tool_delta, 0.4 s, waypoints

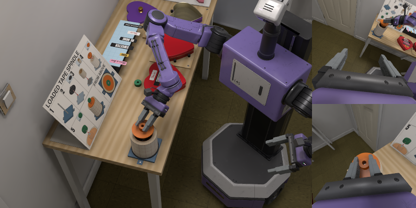R -114 1350 924, -56 56 -61, -73 0 68, 29. L 335 1217 694, -79 61 12, 8 -10 99, 94. Base. Camera 1524, -3 79 61, 100 4 0

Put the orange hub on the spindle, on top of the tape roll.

R481500513500500500471 L500500500 B500500500
